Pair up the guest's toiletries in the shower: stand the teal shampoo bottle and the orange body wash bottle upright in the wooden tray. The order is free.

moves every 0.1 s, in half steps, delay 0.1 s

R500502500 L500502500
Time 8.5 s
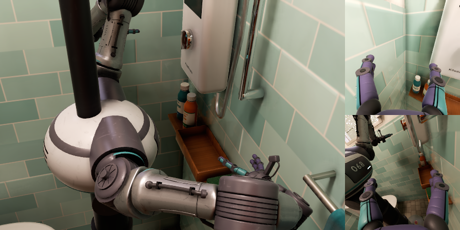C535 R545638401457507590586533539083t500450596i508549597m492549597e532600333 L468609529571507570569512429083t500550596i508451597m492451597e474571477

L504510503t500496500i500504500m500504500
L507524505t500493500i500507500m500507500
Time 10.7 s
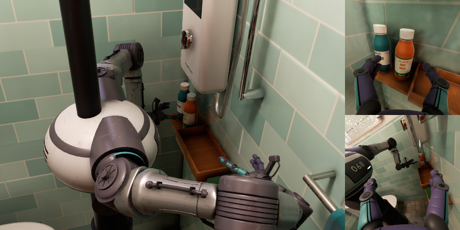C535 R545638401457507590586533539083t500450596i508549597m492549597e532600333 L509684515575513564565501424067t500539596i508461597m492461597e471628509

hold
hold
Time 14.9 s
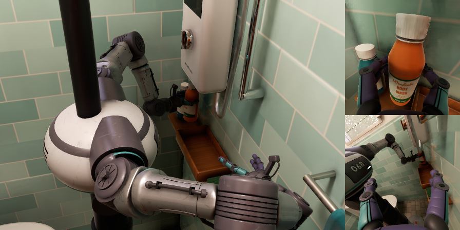C535 R545638401457507590586533539083t500450596i508549597m492549597e532600333 L524675526575514564565500424047t500534595i508476597m492476596e471620509

hold
L505502485500504500500
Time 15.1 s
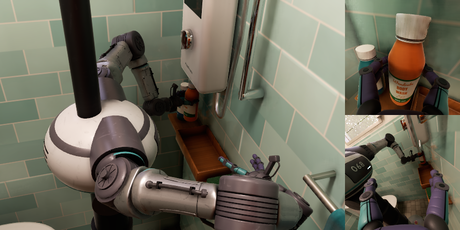C535 R545638401457507590586533539083t500450596i508549597m492549597e532600333 L524675526575514564565500424047t500534595i508476597m492476596e471620510

L509502465500510500500
L516502438500516500500
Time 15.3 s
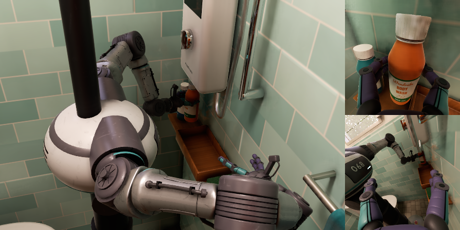C535 R545638401457507590586533539083t500450596i508549597m492549597e532600333 L525675523577514563563500423047t500534595i508476597m492476596e471620509

L521500414500522500500
L525500401500526498500
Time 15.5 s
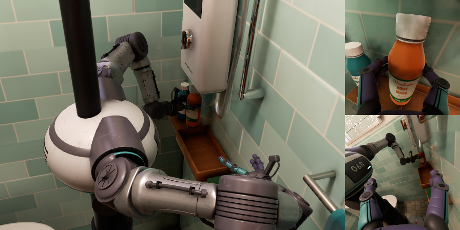C535 R545638401457507590586533539083t500450596i508549597m492549597e532600333 L527675516581514557558500419047t500534595i508476597m492475596e473620509

L526502397500526498500
L527504395500526500500
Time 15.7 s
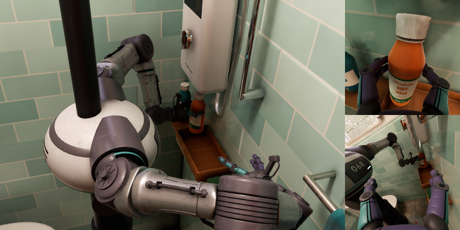C535 R545638401457507590586533539083t500450596i508549597m492549597e532600333 L529675505586514549550500413047t500534595i508476597m492476596e478621508

L526508397500526500500
L525518403500526500500
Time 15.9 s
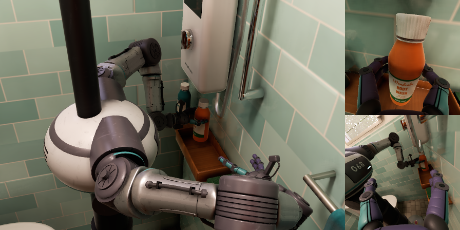C535 R545638401457507590586533539083t500450596i508549597m492549597e532600333 L532676493590514541541500409047t500534595i508476597m492476596e484623505

L520530416500522500500
L512546449500514500500
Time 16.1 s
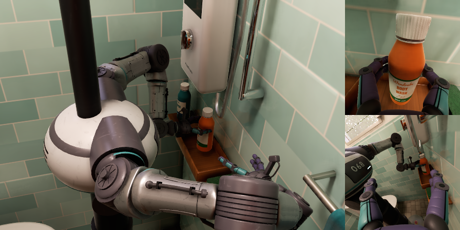C535 R545638401457507590586533539083t500450596i508549597m492549597e532600333 L535678483594514532532500405047t500534595i508476597m492476596e490626502

L506554479
L501546496
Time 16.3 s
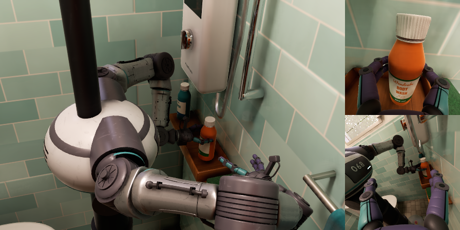C535 R545638401457507590586533539083t500450596i508549597m492549597e532600333 L536683478595514528528500404047t500534595i508476596m492476596e494631498

L498528500
L498514500
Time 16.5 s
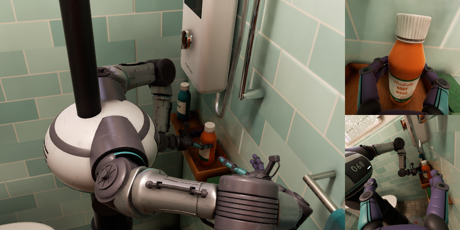C535 R545638401457507590586533539083t500450596i508549597m492549597e532600333 L536688478595514528528500404047t500534595i508476596m492476596e496635496

hold
hold
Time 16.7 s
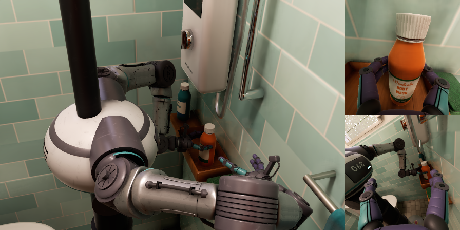C535 R545638401457507590586533539083t500450596i508549597m492549597e532600333 L536688478595514528528500404047t500534595i508476596m492476596e496636496

Lt500485499i500512498m500512498
L500502500t500495500i500504499m500504499
Lt500501500i500499500m500499500
hold
Lt500501500
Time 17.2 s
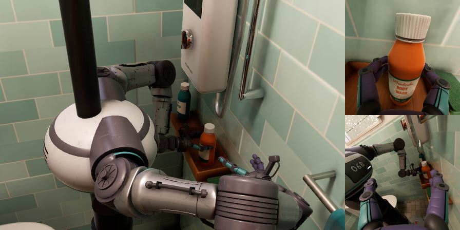C535 R545638401457507590586533539083t500450596i508549597m492549597e532600333 L536688478595514528528500404050t500535595i508474597m492474596e496636496

Li500499500m500499500
Lt500502500i500498500m500498500
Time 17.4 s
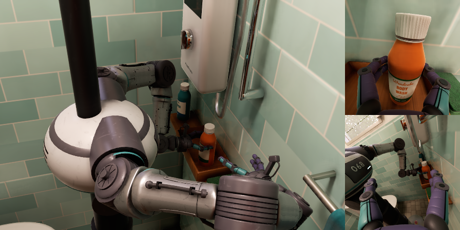C535 R545638401457507590586533539083t500450596i508549597m492549597e532600333 L536688478595514528528500404052t500536595i508473597m492473597e496636496

Lt500505500i500491500m500491500
L488500498t500508500i500488500m500488500
L475498493t500506500i500489500m500489500
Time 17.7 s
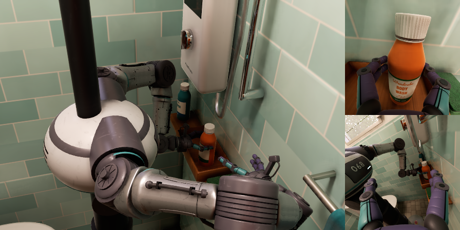C535 R545638401457507590586533539083t500450596i508549597m492549597e532600333 L536688478595514528528500404056t500538595i508471597m492471597e496636496

L451494488t500502501
L429492490500498500500t500498501e468514520
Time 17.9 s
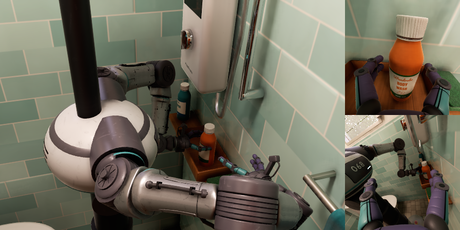C535 R545638401457507590586533539083t500450596i508549597m492549597e532600333 L534688477595514528528500404069t500543595i508463597m492463597e495636496

L426492516500490500500e437512539
L435494552500482500500t500498500e411504548
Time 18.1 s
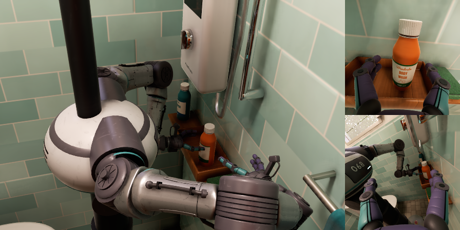C535 R545638400457507590586533539083t500450596i508549597m492549597e532600333 L526687476595514529529500404071t500543596i508461597m492461597e492638498

L452496578500476498500e416486545
L466498589500474500500e432472534
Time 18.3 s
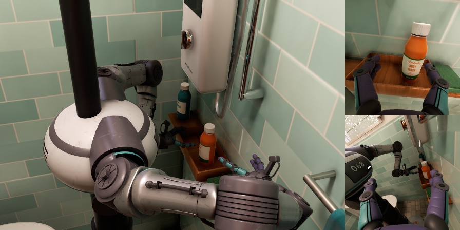C535 R545638401457507590586533539083t500450596i508549597m492549597e533600333 L519686481593514535535500406069t500541596i508460597m492460597e483639503

L476498593500474500500e442470523
L480500594500474500500e443470520
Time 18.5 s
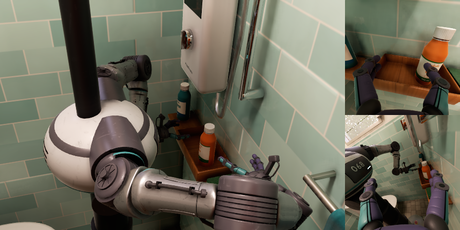C535 R545638401457507590586533539083t500450596i508549597m492549597e532600333 L515685491589514544544500410069t500541596i508460597m492460597e475636507

L480500594500474500500
L479500596500472500500
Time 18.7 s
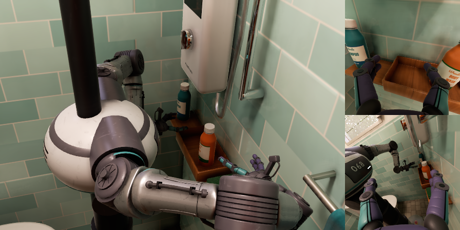C535 R545638401457507590586533539083t500450596i508549597m492549597e533600333 L513685502584514552553500415069t500541596i508460597m492460597e469633509

L480500594500472500500
L480500592500474500500
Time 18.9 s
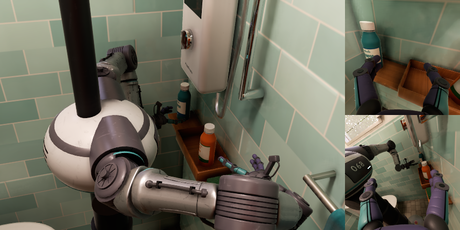C535 R545638401457507590586533539083t500450596i508549597m492549597e533600333 L511685512578514560561500421069t500541596i508460597m492460597e464631510

L482500580500478500500
L485500564500482500500
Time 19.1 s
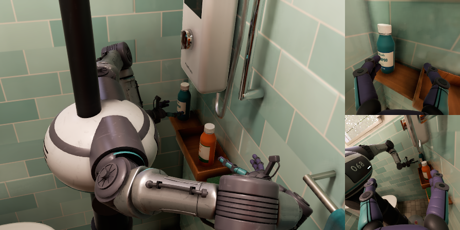C535 R545638401457507590586533539083t500450596i508549597m492549597e533600333 L508684523572514568569500427069t500541596i508460597m492460597e460629511

L492500539500488500500
L497502518
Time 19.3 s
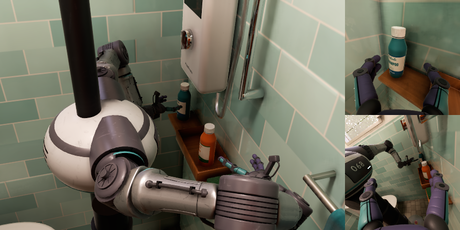C535 R545638401457507590586533539083t500450596i508549597m492549597e533600333 L507684530567514573573500432069t500541596i508460597m492460597e458628511

hold
hold
